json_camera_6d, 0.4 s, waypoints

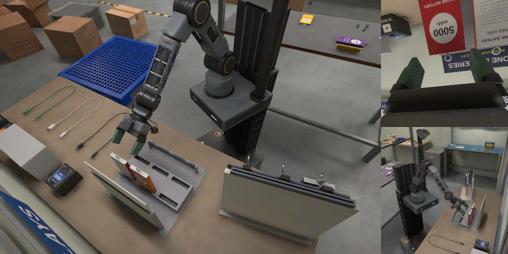R -238 69 758, -45 89 -3, 82 39 -42, 86. Base. Camera 786, -7 -64 -77
{"arm": {"position": [-0.238, 0.069, 0.758], "rotation": [0.361, 0.211, 0.908, 0.819, 0.394, -0.417], "gripper": 0.086}, "base": [0.000, 0.000, 0.000]}

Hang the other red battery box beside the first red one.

{"arm": {"position": [-0.257, 0.111, 0.752], "rotation": [0.348, 0.199, 0.916, 0.830, 0.389, -0.400], "gripper": 0.086}, "base": [0.000, 0.000, 0.000]}
